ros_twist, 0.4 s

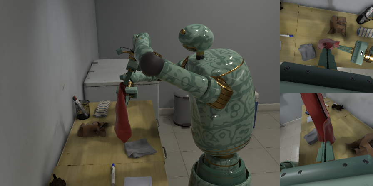R 509 -93 897, 16 87 -46, 98 -18 0, 2. L 492 -3 1055, 38 -3 -92, -11 -99 -1, 2. Base. Camera 476 1403 1482, -3 -94 -33, -100 4 -3

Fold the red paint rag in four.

right_twist: {linear: {x: -0.022, y: -0.054, z: 0.039}, angular: {x: -0.36, y: 0.06, z: 0.07}}
right_gripper: {position: 0.002}
left_twist: {linear: {x: -0.012, y: 0.006, z: -0.010}, angular: {x: 0.04, y: 0.09, z: -0.61}}
left_gripper: {position: 0.001}
cmd_vel: {linear: {x: 0.000, y: 0.000}, angular: {z: 0.000}}
